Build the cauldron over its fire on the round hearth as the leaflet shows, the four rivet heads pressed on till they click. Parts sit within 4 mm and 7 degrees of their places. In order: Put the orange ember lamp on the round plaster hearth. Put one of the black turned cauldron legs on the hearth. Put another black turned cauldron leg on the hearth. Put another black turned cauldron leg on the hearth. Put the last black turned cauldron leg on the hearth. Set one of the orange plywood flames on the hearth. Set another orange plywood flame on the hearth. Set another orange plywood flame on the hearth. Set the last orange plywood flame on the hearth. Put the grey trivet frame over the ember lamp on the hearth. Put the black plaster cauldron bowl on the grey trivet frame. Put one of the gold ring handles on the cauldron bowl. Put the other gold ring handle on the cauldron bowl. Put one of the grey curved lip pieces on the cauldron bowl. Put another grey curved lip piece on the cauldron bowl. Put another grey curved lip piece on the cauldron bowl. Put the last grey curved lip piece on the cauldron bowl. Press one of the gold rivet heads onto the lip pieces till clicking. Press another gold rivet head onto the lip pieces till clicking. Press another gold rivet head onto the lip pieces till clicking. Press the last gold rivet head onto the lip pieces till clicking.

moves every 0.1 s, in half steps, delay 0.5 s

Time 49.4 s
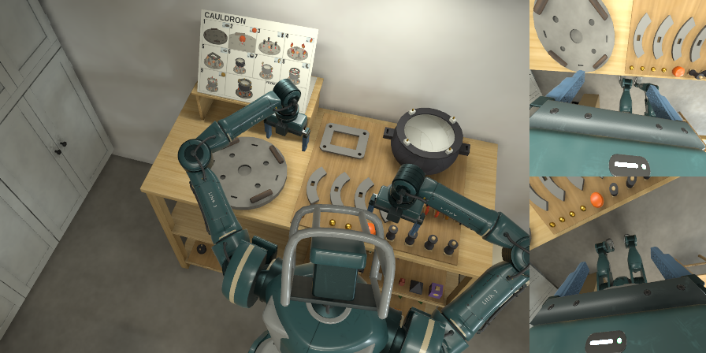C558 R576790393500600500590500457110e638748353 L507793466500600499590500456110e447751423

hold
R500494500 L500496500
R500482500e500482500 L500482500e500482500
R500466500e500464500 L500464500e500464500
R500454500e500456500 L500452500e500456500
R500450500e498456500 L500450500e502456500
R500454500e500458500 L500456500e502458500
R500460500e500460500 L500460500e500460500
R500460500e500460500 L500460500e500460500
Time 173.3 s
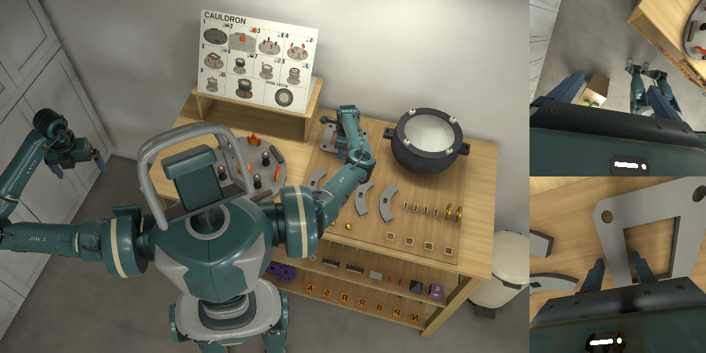C558 R559867511499600500527501596049e559788440 L363773426500600499599500511110e326751369

hold
hold
hold
R502488500
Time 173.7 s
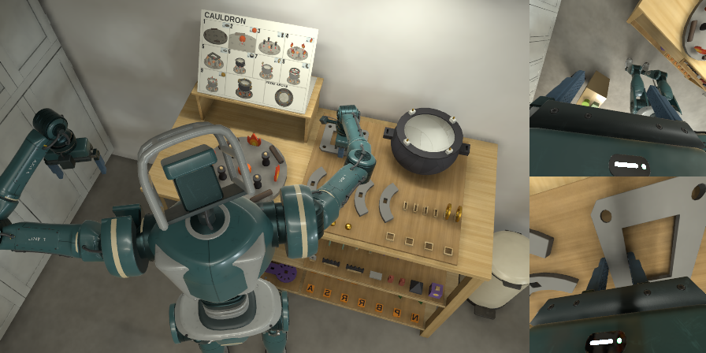C558 R559867511499600500527500596034e559788440 L363773426500600499599500511110e326751369

R500470500
R498440500
R494416499
R490402497e535454487
R488396495
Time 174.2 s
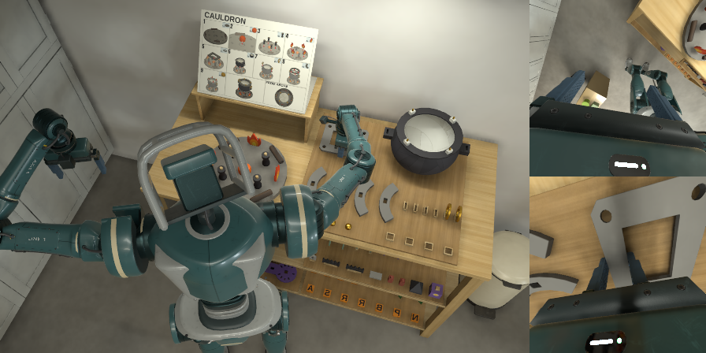C558 R559867511500600500527500596034e559788440 L363773426500600499599500511110e326751369

R486392495
R484392495
R481392494
R479392494500502502500
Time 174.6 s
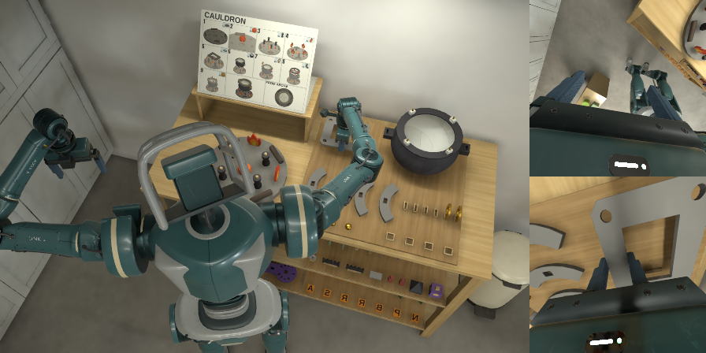C558 R558854511500600500527500596034e565783438 L363773426500600499599500511110e326751369

R479392494
R477392492e499454508
R475394492
R477396492
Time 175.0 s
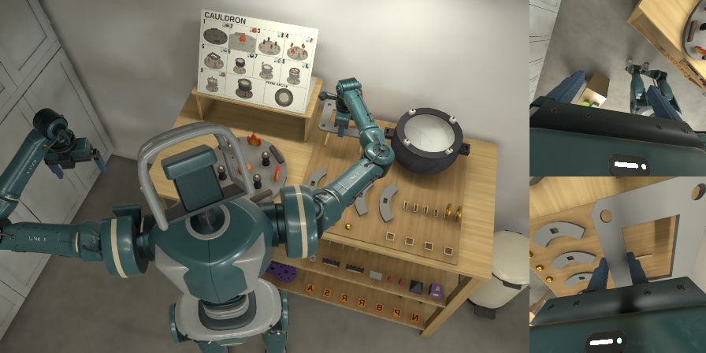C558 R555831510500600500527500596034e570774437 L363773426500600499599500511110e326751369

R477402492
R475414492e487454509
R463438489e492452503
R450468482e496462500
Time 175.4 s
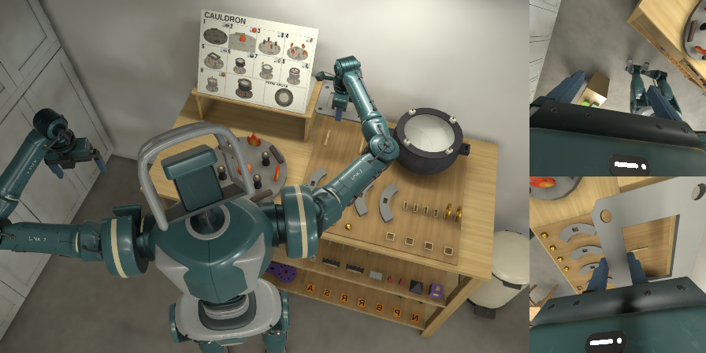C558 R551807508499600500528500596034e571765437 L363773426500600499599500511110e326751369

R436506477e500484498
R425536472e500508502
R417552471e497518506
R415558469e493520509
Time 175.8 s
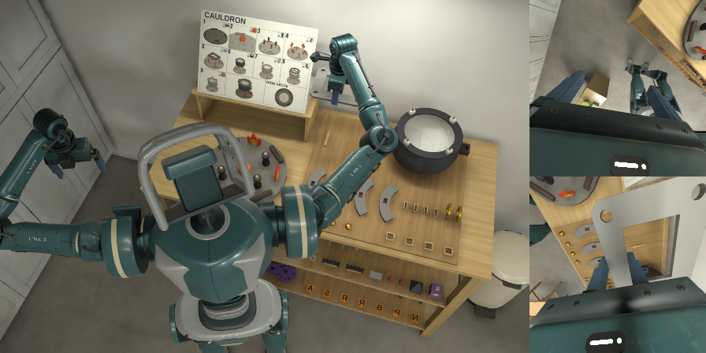C558 R546785506499600500527500596034e568756439 L363773426500600499599500511110e326751369

R415562469e489522511
R415564469
R417564471
R417564469
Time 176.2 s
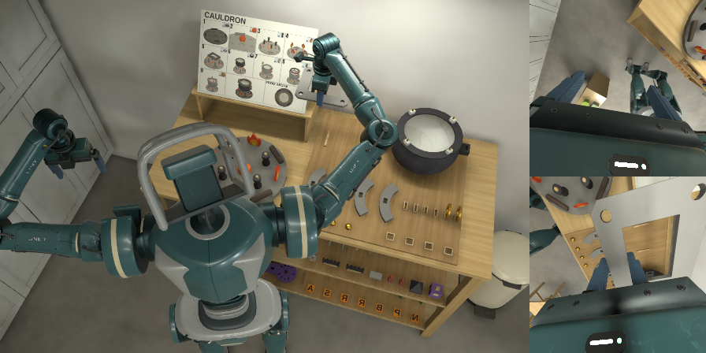C558 R532785501500600500527500596034e568752439 L363773426500600499599500511110e326751369

R417562471
R417564471
R417566471e460522524
R417566469e452528524
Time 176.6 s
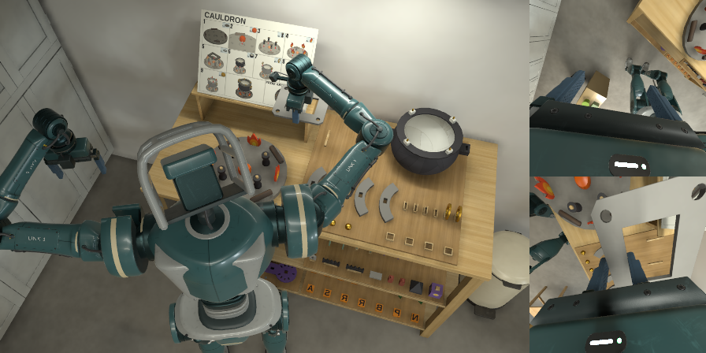C558 R513799495500600500528500596034e565757442 L363773426500600499599500511110e326751369

R419562471e446540523
R419566469
R423570471
R429570474
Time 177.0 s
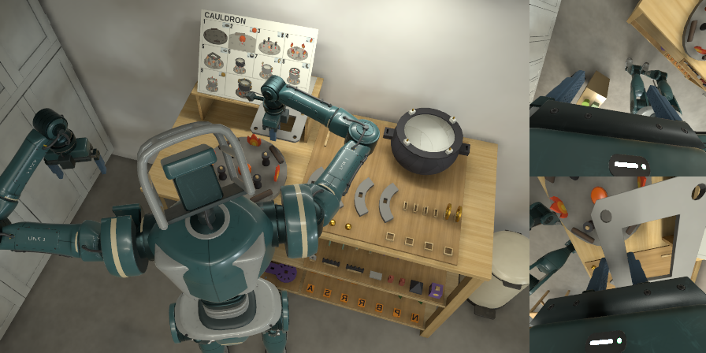C558 R495813488500600499528501596034e558763447 L363773426500600499599500511110e326751369

R446566481
R465560487
R483542493
R496526498
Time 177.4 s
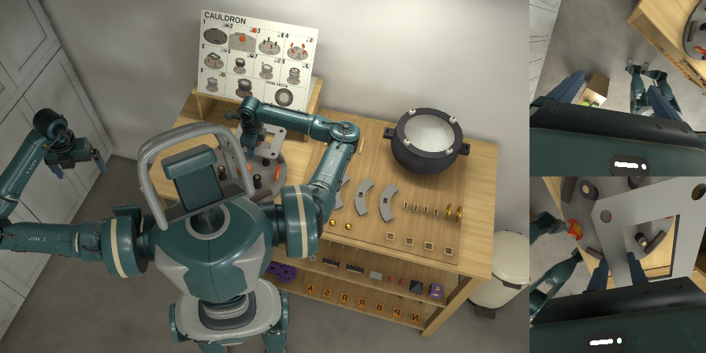C558 R476828481499600499528501596034e546771453 L363773426500600499599500511110e326751369

R500512500
R500504500
hold
hold
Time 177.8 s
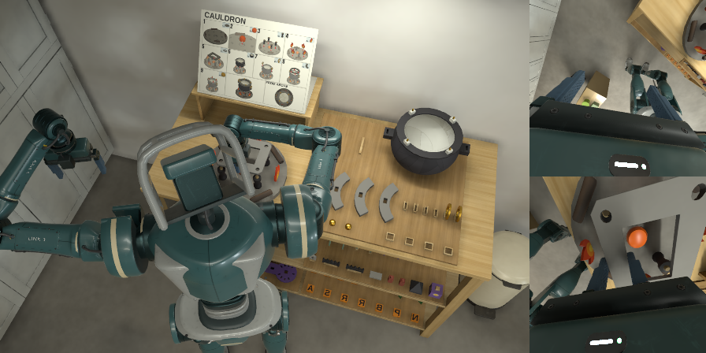C558 R464843477499600499528501596034e535779454 L363773426500600499599500511110e326751369

hold
R502500500
R502504500
R502510500
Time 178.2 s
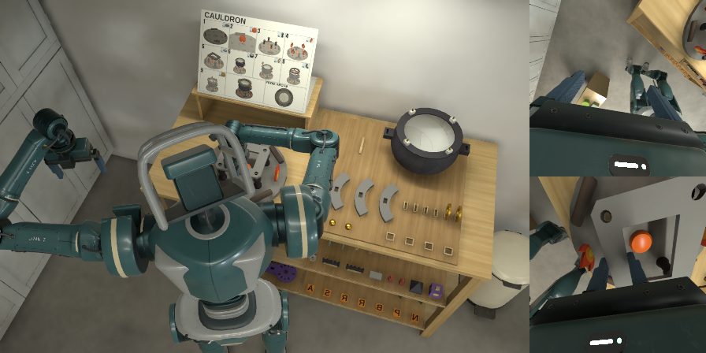C558 R463847476499600499528501596034e535781454 L363773426500600499599500511110e326751369

R500510500
R500510500
R500510500
R500512498
R500510500
R500508500
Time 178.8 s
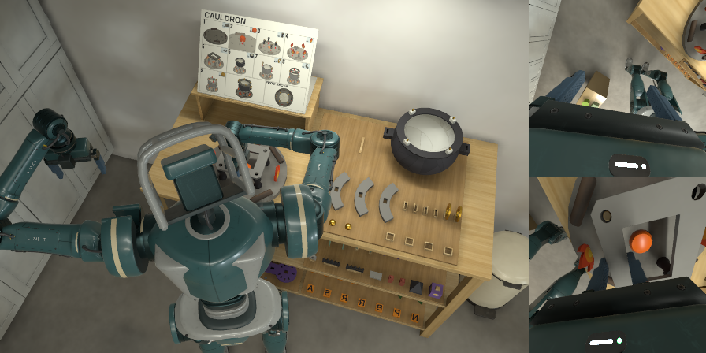C558 R464848476499600499528501596034e535782454 L363773426500600499599500511110e326751369

hold
hold
R500504500500500500516
hold
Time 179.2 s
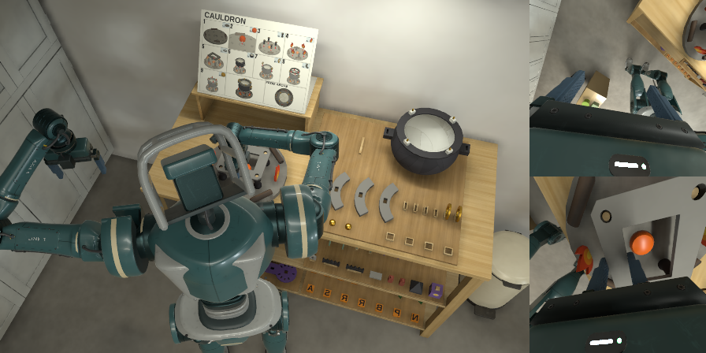C558 R464850476499600499528501596034e534783453 L363773426500600499599500511110e326751369

hold
hold
hold
hold
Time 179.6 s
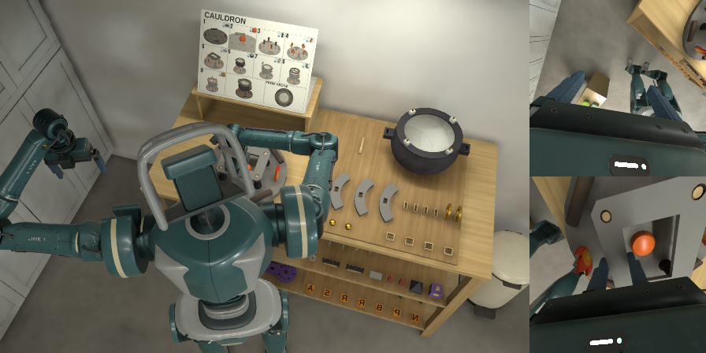C558 R464851476500600499528501596034e534783453 L363773426500600499599500511110e326751369

R500486502
R502472502
R508456501
R520448500
R548450502498502502500
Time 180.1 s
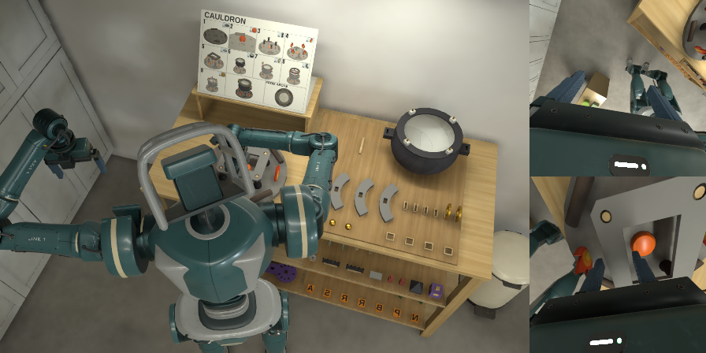C558 R464851476500600499528501596050e534784453 L363773426500600499599500511110e326751369

R577460503
R595468504498502500500
R603474503498504500500e585476465
R603480503498504500500e583476459
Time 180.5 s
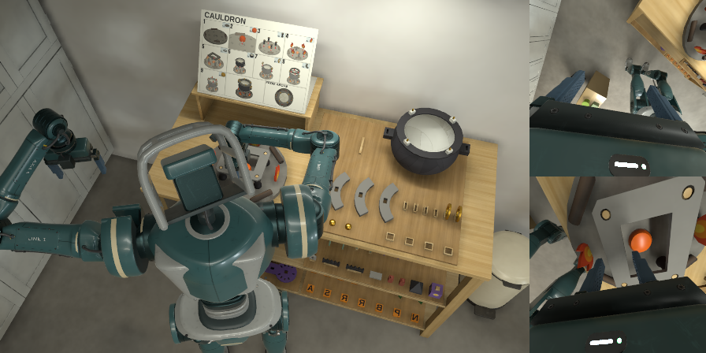C558 R464846476500600499528501596050e535781454 L363773426500600499599500511110e326751369

R605482503498504500500e576482453
R605482505498506500500e570484450
R605482505496506500500e568480446
R605482505498506500500
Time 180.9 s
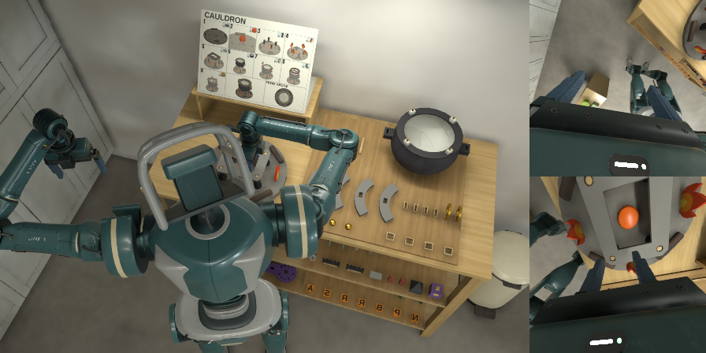C558 R480836477499600499529502596050e550776450 L363773426500600499599500511110e326751369

R605482503498506500500
R605482503496506500500
R605482503496506500500
R605482505498506500500
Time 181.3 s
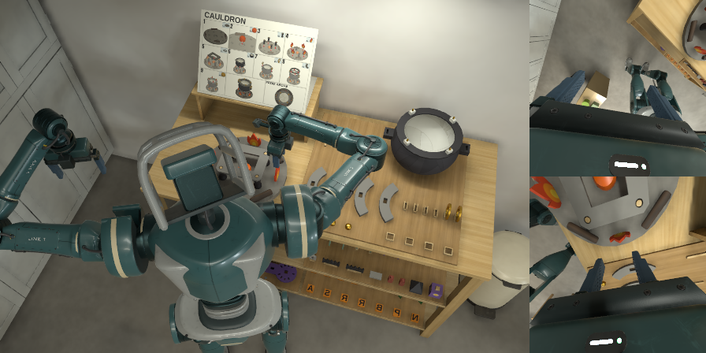C558 R503832478498600498533503595050e567772439 L363773426500600499599500511110e326751369

R605484503498506500500
R605482503498506500500
R603482503498506500500
R605482505498506500500
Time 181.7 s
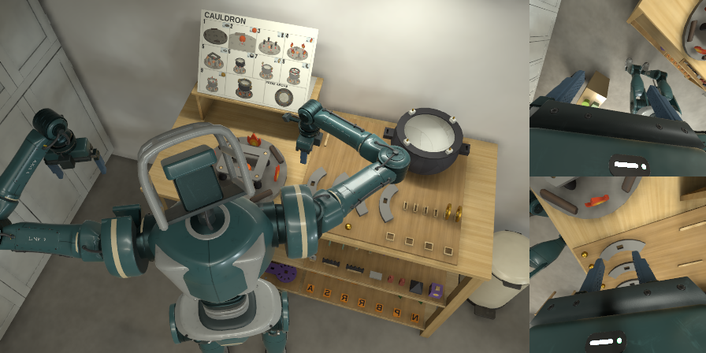C558 R526828479497600496537505593050e579768427 L363773426500600499599500511110e326751369

R605482503498506500500
R603482503498506500500
R605482503498506500500e507486489
R605482505498506500500
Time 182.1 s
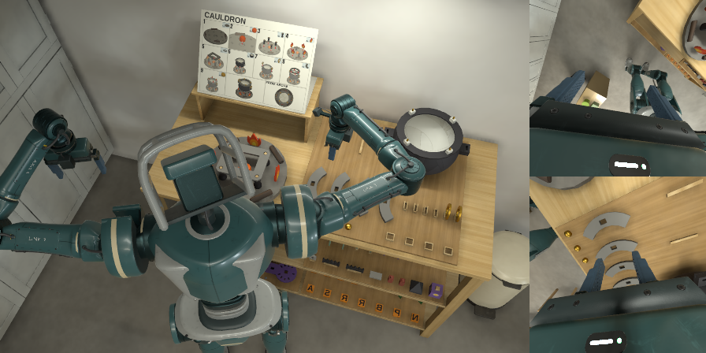C558 R549824479496600494541507591050e586765416 L363773426500600499599500511110e326751369

R603482503498506498500
R603482503498504498500
R603484505500504500500
R599490506500504500500
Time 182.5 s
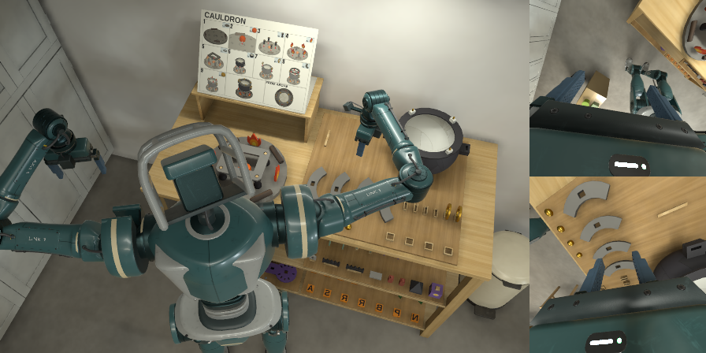C558 R572820480495600493545509589050e589764410 L363773426500600499599500511110e326751369

R589498504
R566514502500502498500
R544526502
R524528502
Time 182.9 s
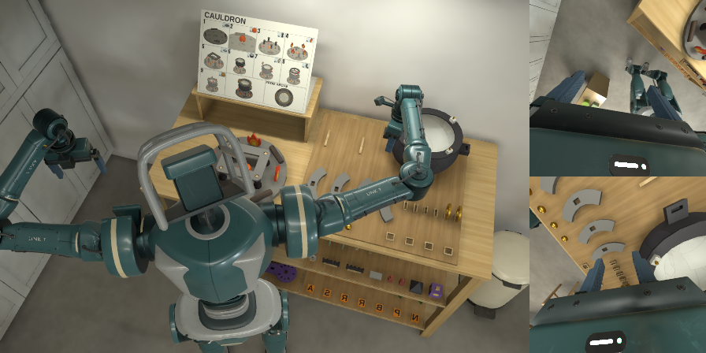C558 R596816481494599491548510587050e588762412 L363773426500600499599500511110e326751369

R506524501
R500514500
hold
hold
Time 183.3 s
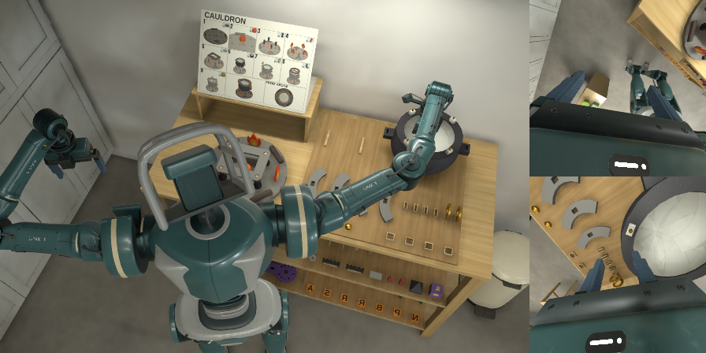C558 R615815482493599492550511586050e584762420 L363773426500600499599500511110e326751369

hold
hold
R500512502
R500524502500500498500
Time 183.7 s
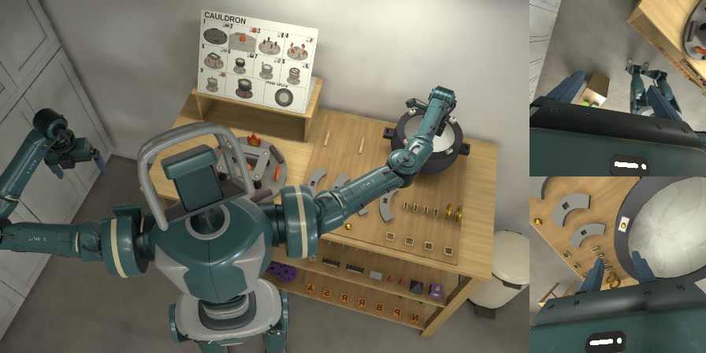C558 R618820482493599492550510586050e583764422 L363773426500600499599500511110e326751369

R498536502
R500542500500502498500
R500546500
R500548500
R500548500
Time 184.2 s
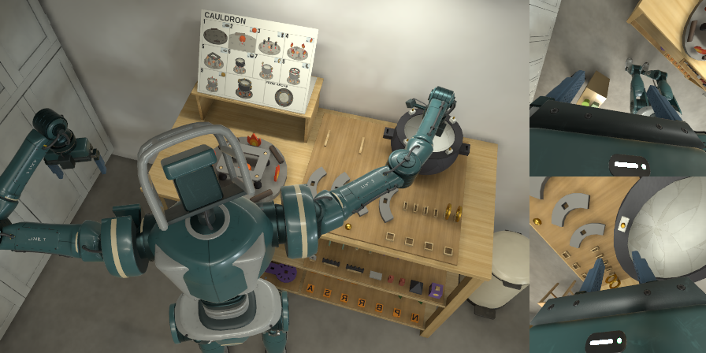C558 R618821482494599492550510586050e583764422 L363773426500600499599500511110e326751369

R500544500
R500536500
R500528500
R500516500
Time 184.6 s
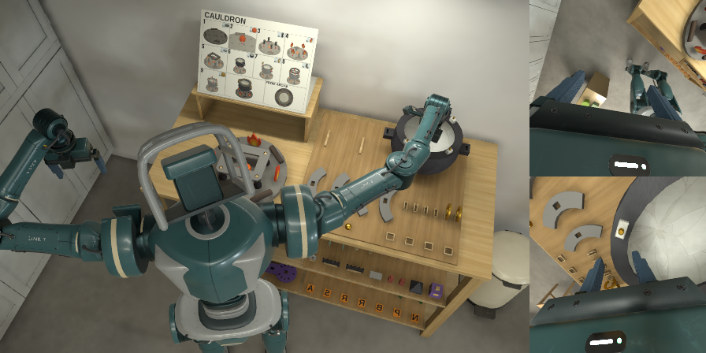C558 R618830482495599491551510585050e582768423 L363773426500600499599500511110e326751369

hold
hold
R500498500500498500460
R500498500500498500460
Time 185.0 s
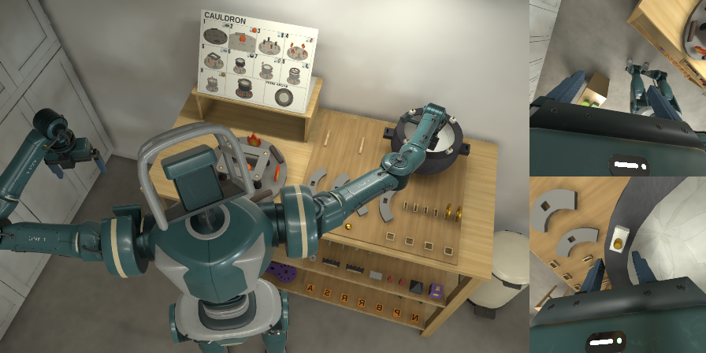C558 R618840482495600492551510585050e580772425 L363773426500600499599500511110e326751369

R500500500500500500460
R500500500500500500464
hold
hold
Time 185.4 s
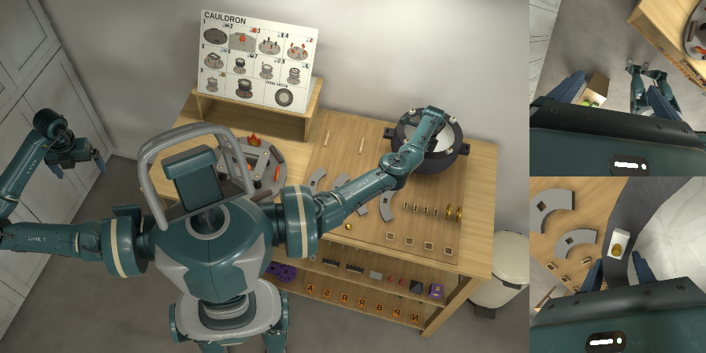C558 R618842482495600492551510585049e579773426 L363773426500600499599500511110e326751369

R500500500500500500500
hold
hold
R500492500
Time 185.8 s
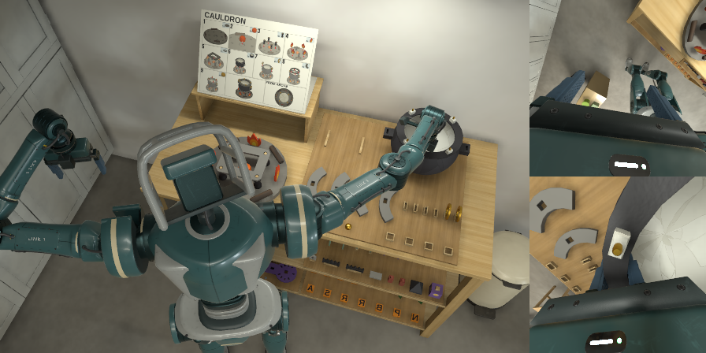C558 R618842482495600492551510585027e579773426 L363773426500600499599500511110e326751369

R500482500
R496464500
R488450505e523470470
R472444506
R452442502
R434444502
R424450501
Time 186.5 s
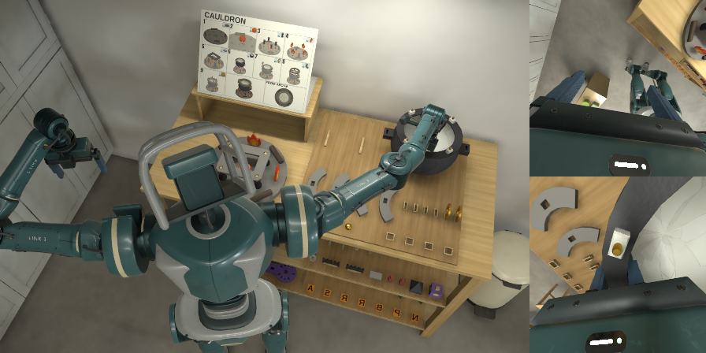C558 R617840481494599489551513585027e579773426 L363773426500600499599500511110e326751369

R420458499
R418460499
R418460499
R418462499
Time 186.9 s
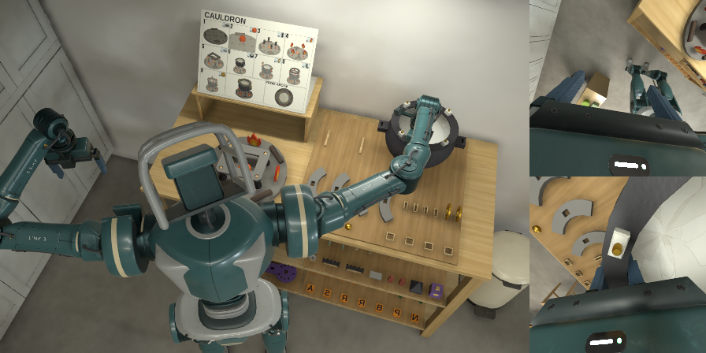C558 R609829482494599489551512585027e585767419 L363773426500600499599500511110e326751369

R416460499
R416460499
R416460499
R416460499e499490508
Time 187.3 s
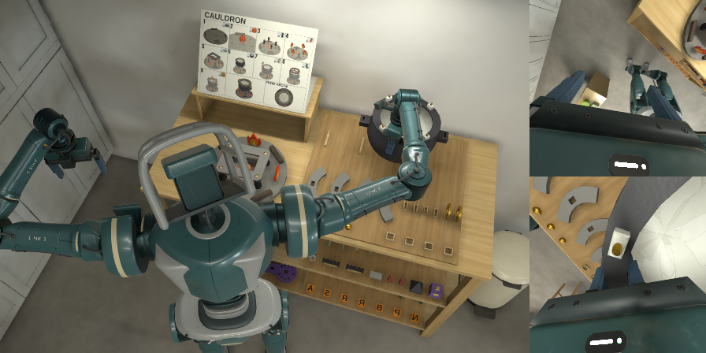C558 R591821481494599489551512585027e588764412 L363773426500600499599500511110e326751369

R415460497e495488512
R417460497506500497500
R417462497
R417462495
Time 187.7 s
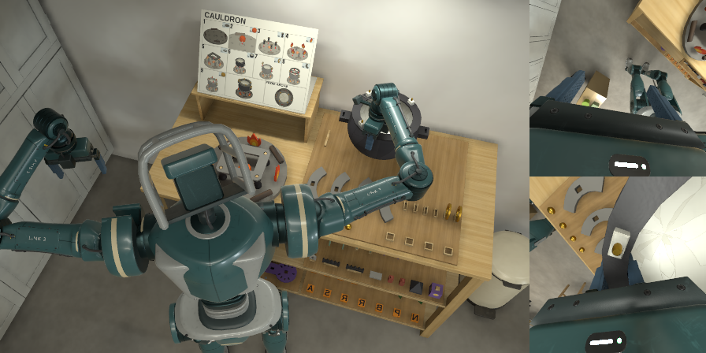C558 R573814480494599489551512585027e588763411 L363773426500600499599500511110e326751369

R417462495
R417464495
R415464493
R415466493e475488538
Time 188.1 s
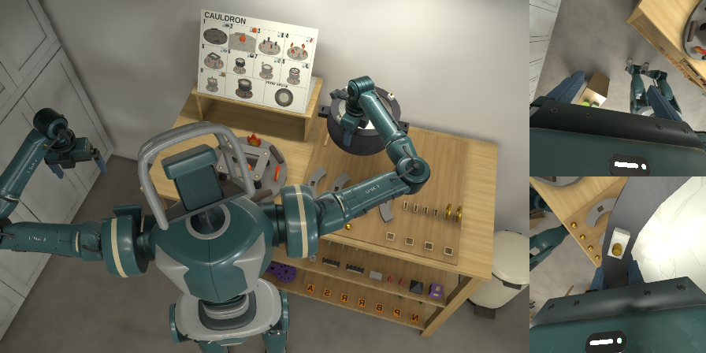C558 R555806479495599489552512585027e587762415 L363773426500600499599500511110e326751369

R415470493e473488538
R415474493e465486539
R413484491
R415496491
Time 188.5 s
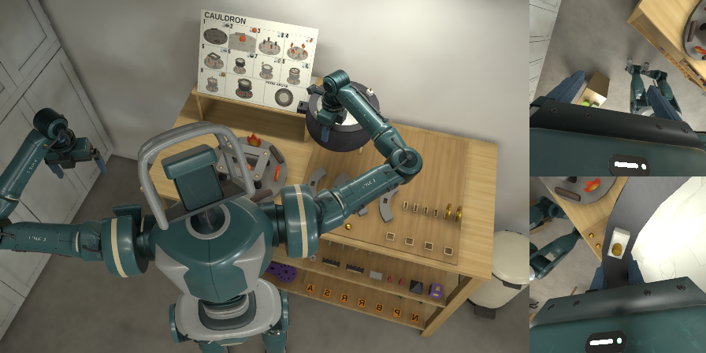C558 R536799477495599489552512585027e583761423 L363773426500600499599500511110e326751369

R413506491
R415514491508500497500
R415518491
R417518491
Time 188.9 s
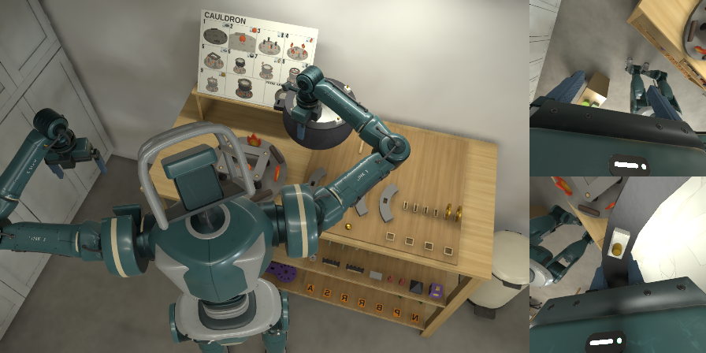C558 R517794475495599489552512585027e576759432 L363774426500600499599500511110e326751369

R415520489e445502537
R419520489e443502533
R417520489e435504534
R417522489e434504530
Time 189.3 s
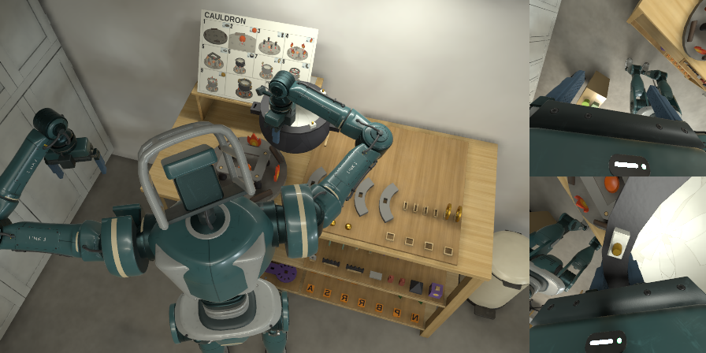C558 R498797473495599490552511585027e566760442 L363773426500600499599500511110e326751369

R419524491e432510526
R423526491e432508522
R429532488e435508518
R441534491
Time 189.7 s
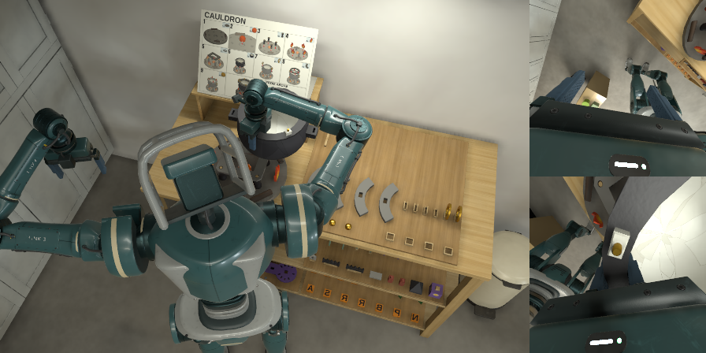C558 R480803471495599490552511585027e553762450 L363773426500600499599500511110e326751369

R461536493
R480532496
R494524501506500497500
R500512502
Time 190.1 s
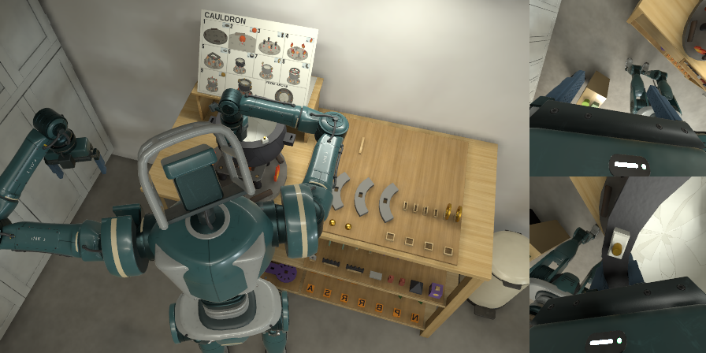C558 R462810468495599490551511585027e538764456 L363773426500600499599500511110e326751369

R502502502
hold
R500494500508500495500
R500494500
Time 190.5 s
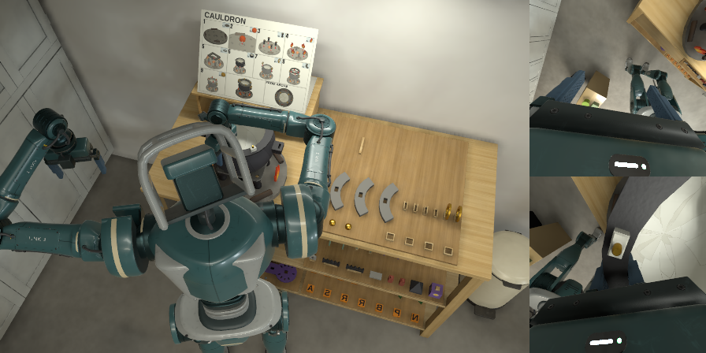C558 R454818467494599490551512585027e530769457 L363773426500600499599500511110e326751369

hold
hold
R502498500506500495500
R504502500507500493500
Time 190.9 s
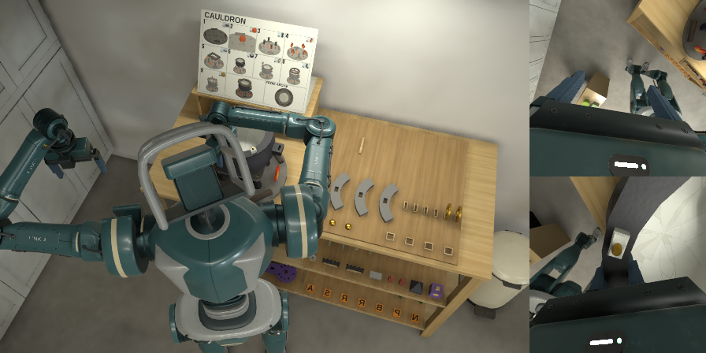C558 R454820467494599490551511585027e530770457 L363773426500600499599500511110e326751369

R502504498
R502504500
R502506500
R502506502
R500506502
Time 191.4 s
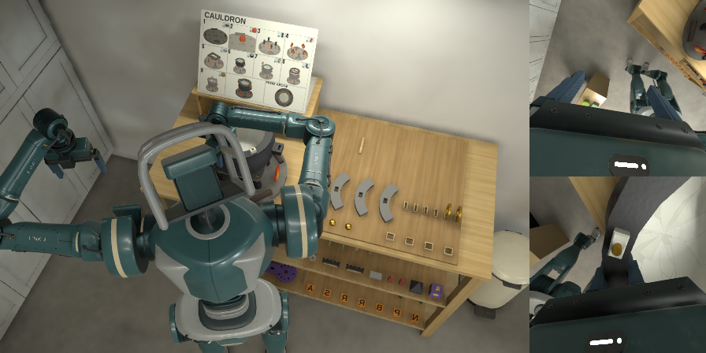C558 R454820467495600492551510585027e530770457 L363773426500600499599500511110e326751369

R500506502
R500508500
R502506500
hold
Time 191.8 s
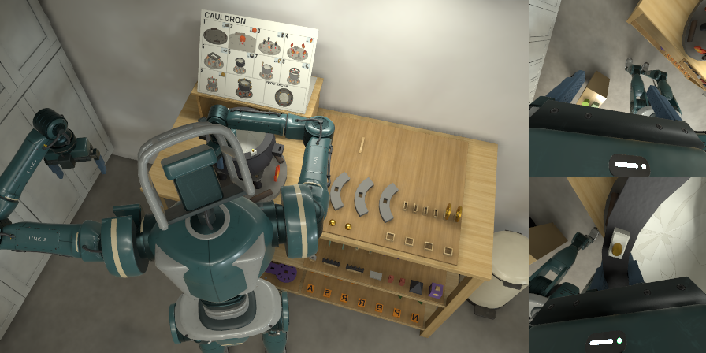C558 R454823467496600492551508585027e530771457 L363773426500600499599500511110e326751369

hold
R500496500506500497500
hold
R500496502504500498500
